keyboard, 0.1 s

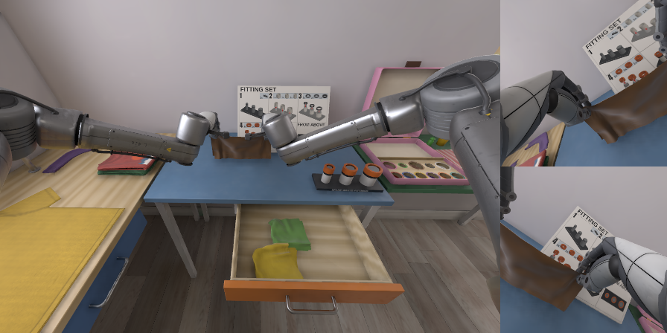R 65 360 653, 1 87 49, 0 -49 87, 0, tips 18 45 133, 26 59 135, 6 58 134, -12 47 60. L -139 355 654, 0 87 49, -1 49 -87, 0, tips 18 -44 133, 25 -60 135, 7 -59 134, -11 -46 61. Base. Head 0 38. Camera 1256, 0 62 78, 100 0 0

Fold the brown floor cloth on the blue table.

R> f7 s2 i1 L> f6 s1 i1
